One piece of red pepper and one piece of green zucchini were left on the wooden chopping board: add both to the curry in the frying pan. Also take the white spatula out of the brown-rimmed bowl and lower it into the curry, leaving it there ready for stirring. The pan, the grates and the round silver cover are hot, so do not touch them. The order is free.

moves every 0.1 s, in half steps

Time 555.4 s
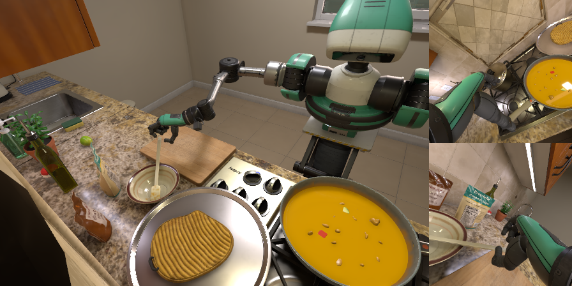C539 R433636424444583490417444502017t517525606i517569607m506543574r490540566l478539559e507604510 L617568316500600500561499579096t515512623i521394624m504394625r487393622l472396602e689579354

R494518498
R486536499e496496492
R480546499
R480538497
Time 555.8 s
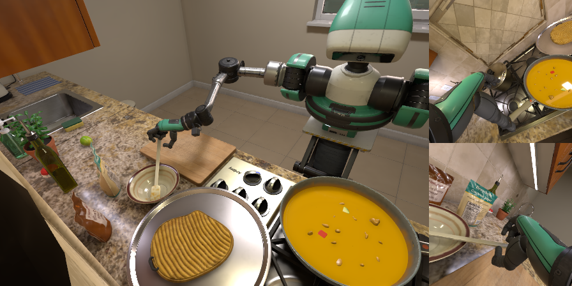C539 R430643423445583490417444502017t517525606i517569607m506543574r490540566l478539559e506604509 L617569316500600500561499579096t515512623i521394624m504394625r487393622l472396602e689579354

R484532497
R490522498
R496512500
hold
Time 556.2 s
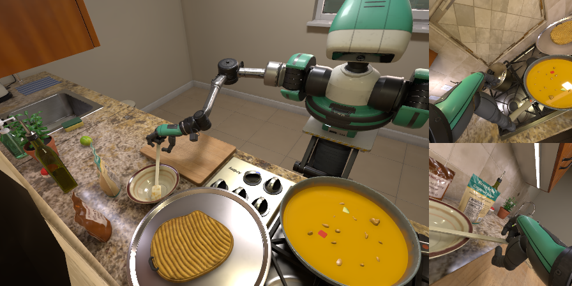C539 R428647423445583490417444502017t517525606i517569607m506543574r490540566l478539559e505605507 L617568316500600500561499579096t515512623i521394624m504394625r487393622l472396602e689579354

hold
Rt500503500i500497500
Rt500505500i500495500
hold
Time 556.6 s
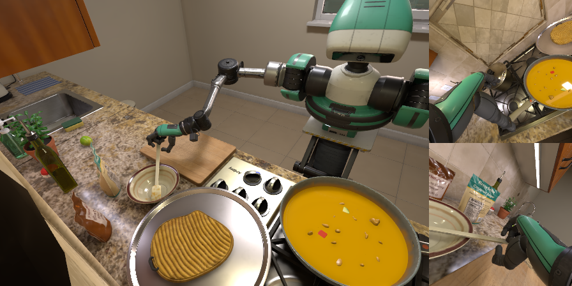C539 R428647423445583490417444502012t517528606i517566608m506543574r490540566l478539559e505605507 L617568316500600500561499579096t515512623i521394624m504394625r487393622l472396602e689579354

Ri500495500
Rt500502500i500495500
hold
Rt500502500i500495500
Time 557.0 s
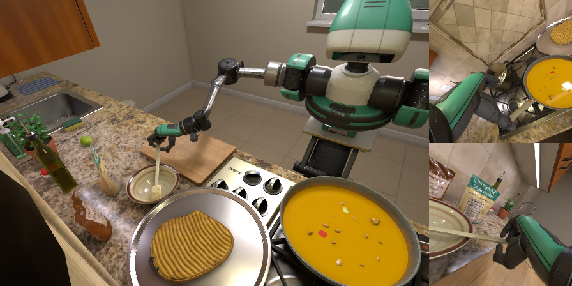C539 R428647423445583490417444502007t517531606i518561608m506543574r490540566l478539559e505605507 L617568316500600500561499579096t515512623i521394624m504394625r487393622l472396602e689579354

Rt500503500i500495500
Ri501495500
Ri500499500
Rt501501499i501498498m500500499
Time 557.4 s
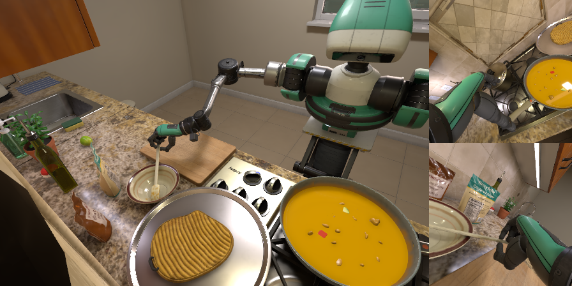C539 R428647423445583490417444502002t517533606i519557608m506543574r490540566l478539559e505605507 L617568316500600500561499579096t515512623i521394624m504394625r487393622l472396602e689579354

Rt501504498i501495497m500500497r500500497l501500498
Rt501506497i501493496
Ri501494498m500500497r500500497l501500497
Ri501495498m500500497r500500497
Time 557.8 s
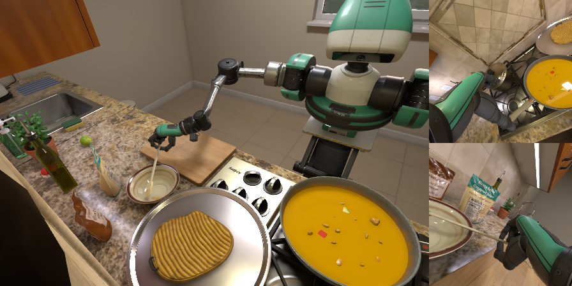C539 R428647423445583490417444502000t518536605i519554607m506544570r490540563l479539556e505605507 L617568316500600500561499579096t515512623i521394624m504394625r487393622l472396602e689579354

Rt500505499m500500497r500500497l500500498
Ri500496498m500500497r500500497l500500498
Ri500495498m500500497r500500497l500501498
R500496500t501504499m500500497l500501498
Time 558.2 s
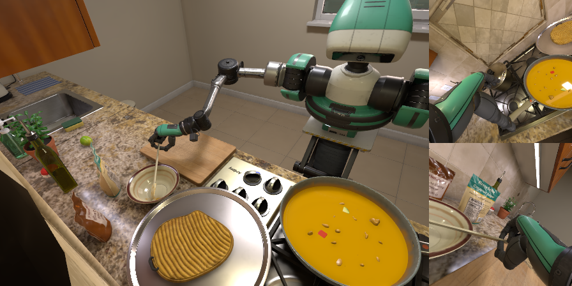C539 R428647423445583490417444502000t518537605i519553608m506544566r490540559l479540554e505605507 L617568316500600500561499579096t515512623i521394624m504394625r487393622l472396602e689579354

R500492500i501494497m500500497r500501497l500501498
R500488500t500505498l500501498
R500484500m500501498
R500482500r499501499l500501499
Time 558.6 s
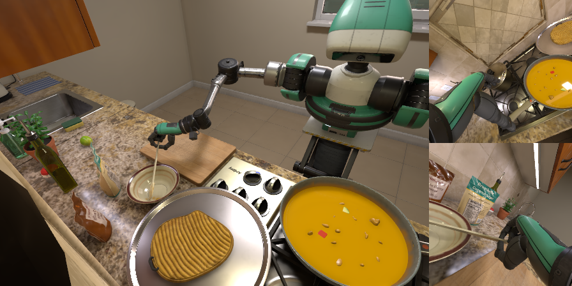C539 R428645423444583490417444502000t517537605i519553608m507544563r490541557l478541552e506604507 L617568316500600500561499579096t515512623i521394624m504394625r487393622l472396602e689579354

R500482502
R500482502
R500480500t501505498i501494496r500502499
R500476500
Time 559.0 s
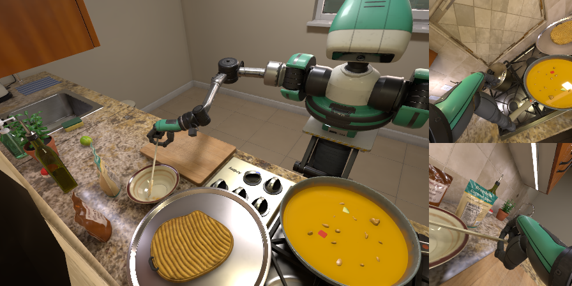C539 R428641423444583490417444502000t517537605i519553608m507545563r490542556l478542551e506604507 L617568316500600500561499579096t515512623i521394624m504394625r487393622l472396602e689579354

R502472500
R502464500
R504452500
R510440496
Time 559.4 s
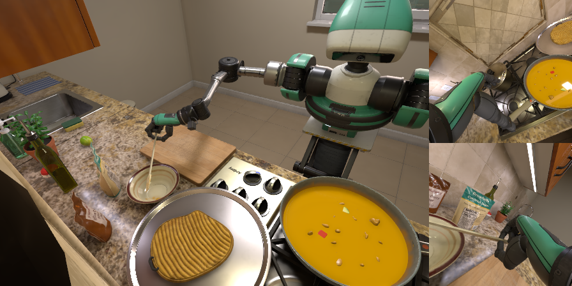C539 R428633423444583490417444502000t517537605i519553608m507545563r490543556l478542551e506603508 L617568316500600500561499579096t515512623i521394624m504394625r487393622l472396602e689579354

R520430491
R537424481500496500500
R555424472500492500500
R571428463500484500500
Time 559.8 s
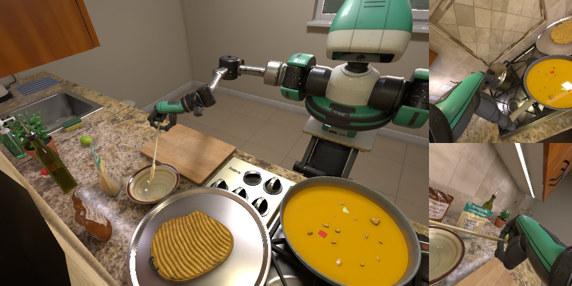C539 R437618418445582488417444499000t518537605i519553608m507545563r490543556l478542551e506600508 L617568316500600500561499579096t515512623i521394624m504394625r487393622l472396602e689579354

R579432461500480500500
R586442459500476500500
R592454456500472500500e506484508
R598470456500468498500
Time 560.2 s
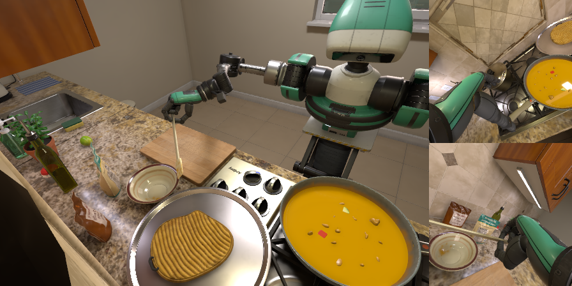C539 R452609411447582480418444486000t518537605i519553608m507545563r490543556l478542551e507598508 L617568316500600500561499579096t515512623i521394624m504394625r487393622l472396602e689579354

R600482458500468500500
R602492458500466500500
R602498458500466500500
R604498456500466498500
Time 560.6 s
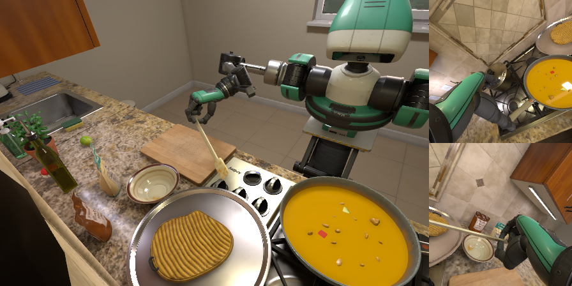C539 R473606402452582469424444468000t518537605i519553608m507545563r490543556l478542551e507597510 L617568316500600500561499579096t515512623i521394624m504394625r487393622l472396602e689579354

R604500456502466498500
R604500456502466500500
R604500456500470500500e495482482
R604500456498472500500e495478472
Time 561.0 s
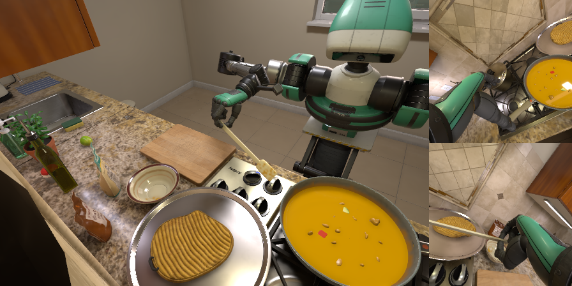C539 R497606392461582459434444450000t518537605i519553608m507545563r490543556l478542551e506595506 L617568316500600500561499579096t515512623i521394624m504394625r487393622l472396602e689579354

R602500456500474498500e495474462
R602506454500480498500e492472448
R600514452500486500500e493466432
R594530448500492500500
